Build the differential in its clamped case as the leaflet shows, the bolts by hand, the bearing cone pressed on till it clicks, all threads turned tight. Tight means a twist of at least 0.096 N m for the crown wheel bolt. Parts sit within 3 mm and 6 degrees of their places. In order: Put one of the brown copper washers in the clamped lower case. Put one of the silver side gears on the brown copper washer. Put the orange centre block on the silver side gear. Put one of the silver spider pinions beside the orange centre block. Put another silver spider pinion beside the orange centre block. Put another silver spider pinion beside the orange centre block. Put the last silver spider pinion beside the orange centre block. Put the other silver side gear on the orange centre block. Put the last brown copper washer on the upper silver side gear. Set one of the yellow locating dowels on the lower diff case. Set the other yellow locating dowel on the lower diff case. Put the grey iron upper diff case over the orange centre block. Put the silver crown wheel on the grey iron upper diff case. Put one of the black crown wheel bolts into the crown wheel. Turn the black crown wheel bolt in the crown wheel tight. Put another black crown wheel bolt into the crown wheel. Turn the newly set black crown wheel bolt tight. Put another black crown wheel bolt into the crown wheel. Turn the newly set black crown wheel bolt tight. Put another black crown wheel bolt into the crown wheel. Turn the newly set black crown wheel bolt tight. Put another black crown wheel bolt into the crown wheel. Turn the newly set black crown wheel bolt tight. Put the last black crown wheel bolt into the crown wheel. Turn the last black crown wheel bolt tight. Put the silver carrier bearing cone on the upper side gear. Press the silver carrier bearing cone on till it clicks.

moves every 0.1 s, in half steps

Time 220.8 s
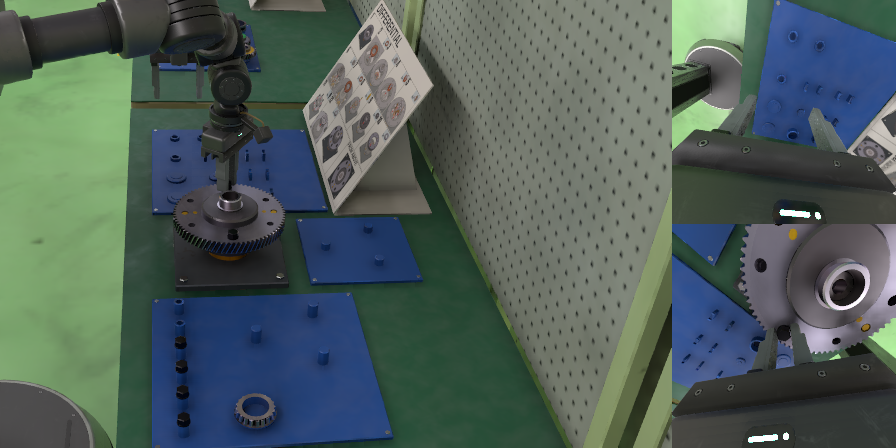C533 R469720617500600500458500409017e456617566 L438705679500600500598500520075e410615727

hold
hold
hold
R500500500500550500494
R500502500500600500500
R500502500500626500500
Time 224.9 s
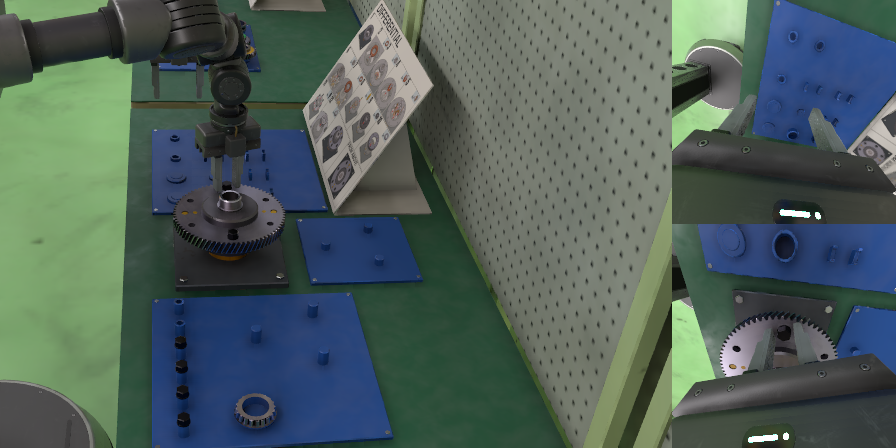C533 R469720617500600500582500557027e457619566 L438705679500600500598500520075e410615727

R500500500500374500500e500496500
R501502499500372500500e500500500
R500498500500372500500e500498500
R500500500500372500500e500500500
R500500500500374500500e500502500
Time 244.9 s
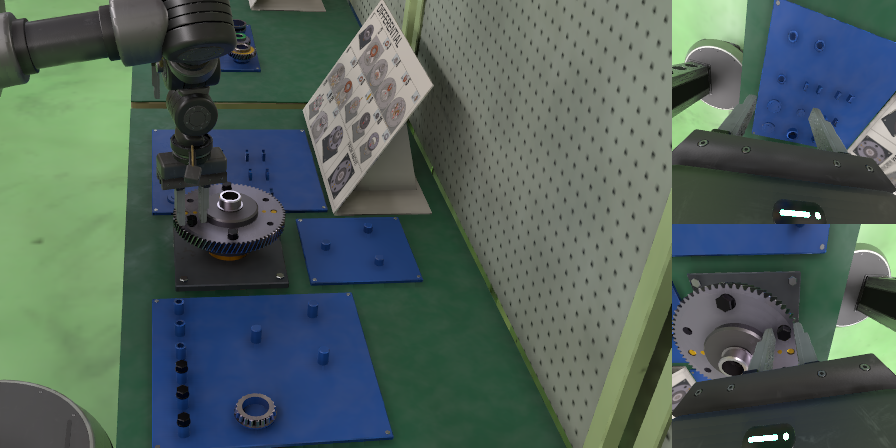C533 R457719585500600500411500454027e463608540 L438705679500600500598500520075e410615727

R500500500500376500500e502504496
R500500500500396500500
R499500499500422500500
R500500500500452500500
R500500500500474500483
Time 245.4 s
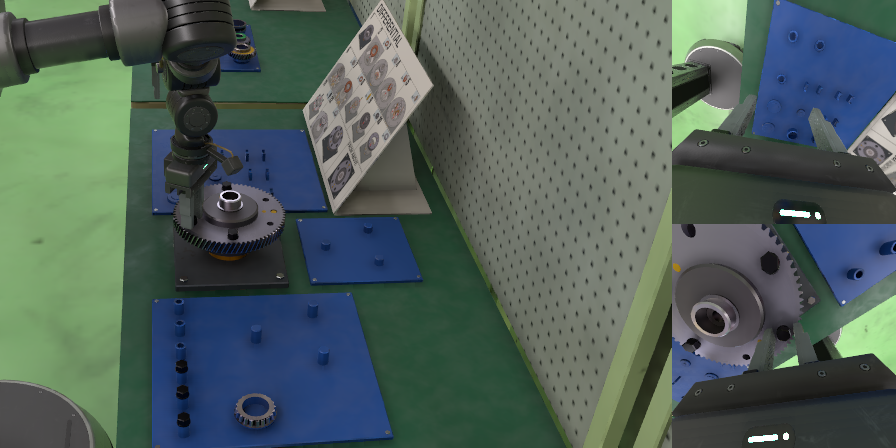C533 R457719585500600500473500404027e463608540 L438705679500600500598500520075e410615727

R500500500500490500500
hold
hold
hold
hold
R500500500500550500494
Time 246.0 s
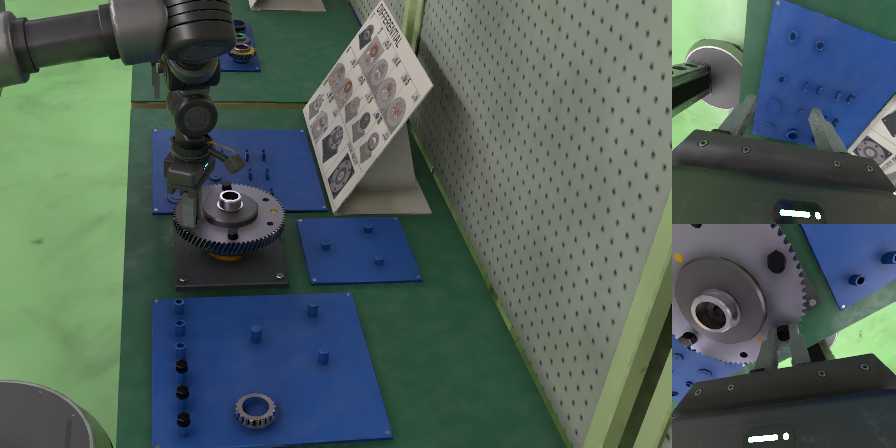C533 R457719585500600500477500403016e463608540 L438705679500600500598500520075e410615727

R500500500500600500500
R500500500500626500500
R500500500500628500500
R500500500500626500500
R500500500500626500500e503518492
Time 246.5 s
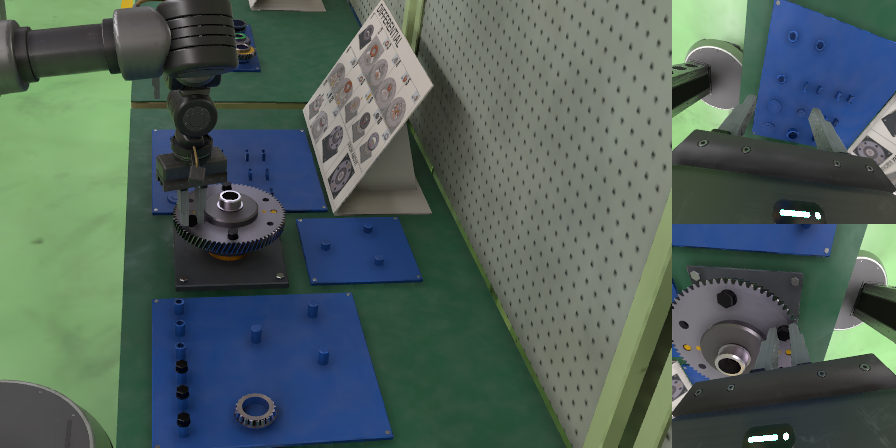C533 R457719585500600500406500467016e464614536 L438705678500600500598500520075e410615727

R500500500500628500500
R500500500500628500500
R500500500500626500500
R500500500500626500500
R500500500500628500500e502516493
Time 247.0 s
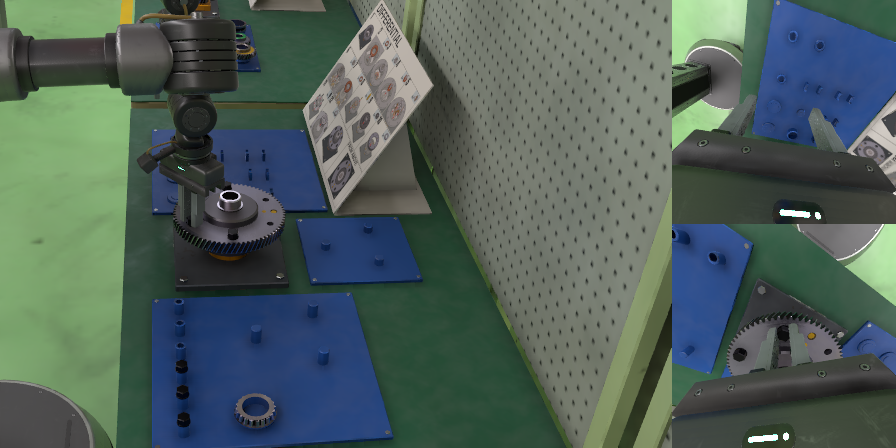C533 R456719585500600500429500571016e465619533 L438705679500600500598500520075e410615727

R500500500500628500500
R500500500500628500500
R501500499500626500500
R501500499500628500500
R501500499499626499500e502516496
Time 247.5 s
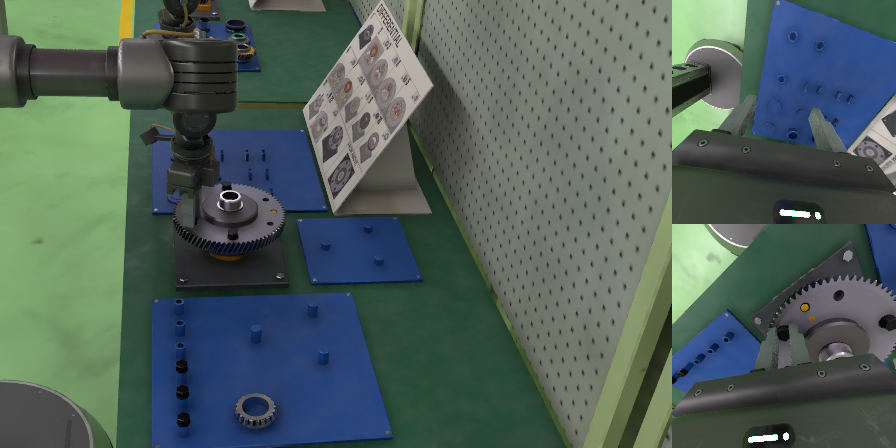C533 R456719585500600500534500594016e466625531 L438705679500600500598500520075e410615727

R501500499500626500500e497490505
R501500499500628500500
R501500499499628499500
R501500499500628500500e498494504
R501500499500628500500
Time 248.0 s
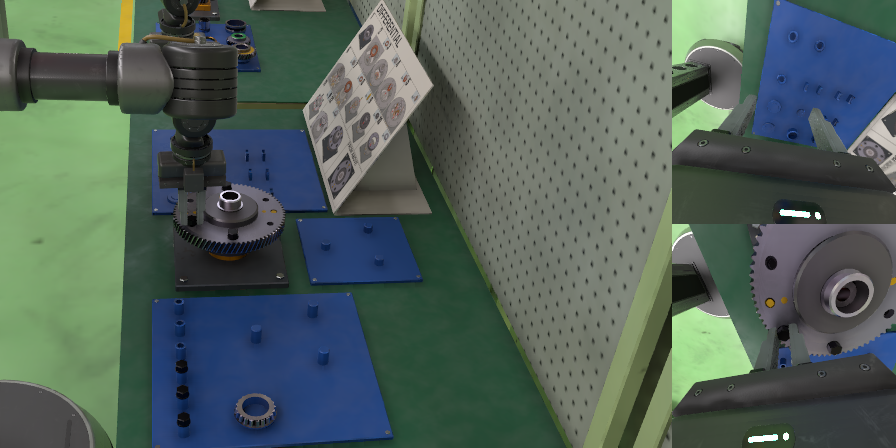C533 R457719585500600500599500510016e466625531 L438705679500600500598500520075e410615727

R501500499500624500500e500498500
R500500497500604500500
R500500497500578500500
R499500499500548500500
R499500499500526500511
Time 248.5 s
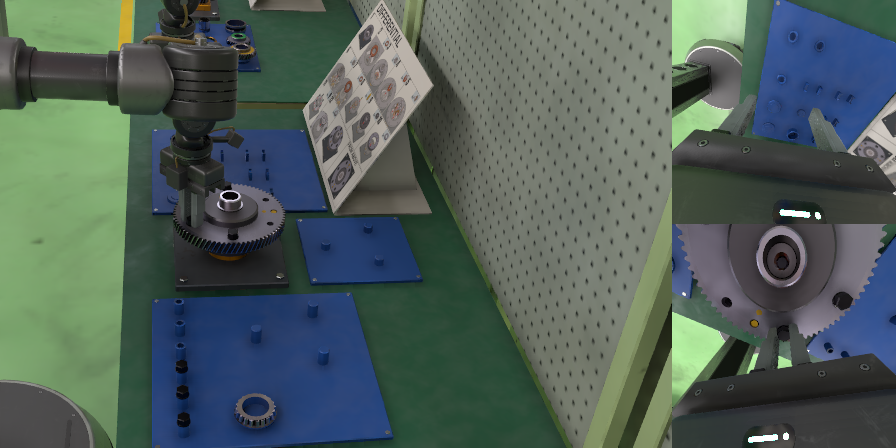C533 R457719585500600500576500435016e466627530 L438705679500600500598500520075e410615727

hold
hold
R500500500
R500500500500492500500
R500500500500450500500
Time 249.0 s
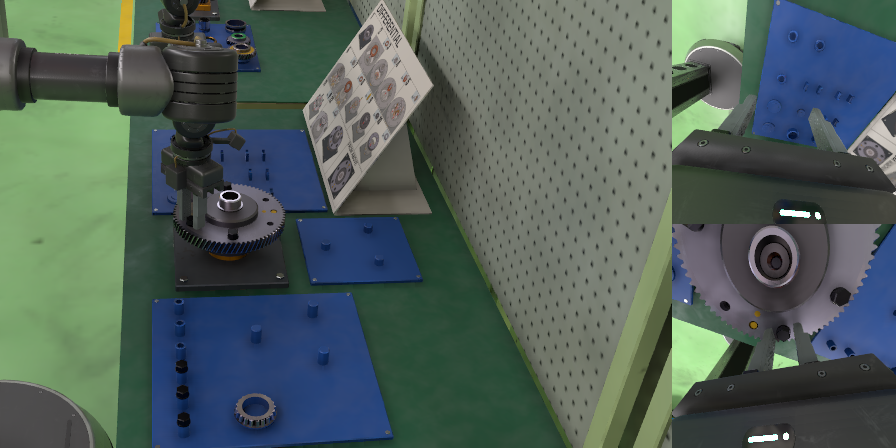C533 R457720585500600500574500433027e466627530 L438705678500600500598500520075e410615727

R500500500500404500500
R500498500500380500500e498476510
R500498500500374500500
R500498500500372500500
R500500500500374500500
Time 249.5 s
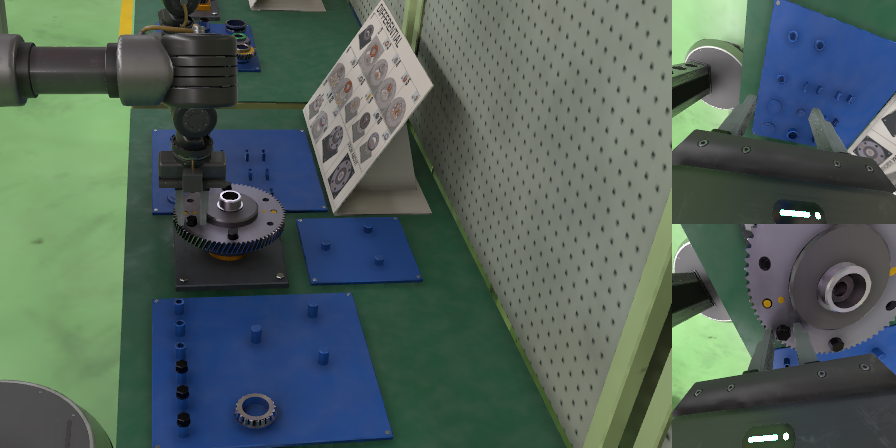C533 R457719585500600500597500525027e466622532 L438705679500600500598500520075e410615727

R500500500500374500500e498476510
R499500499500372500500
R500498500500372500500
R499500501500374500500e496478514
R500500500500372500500
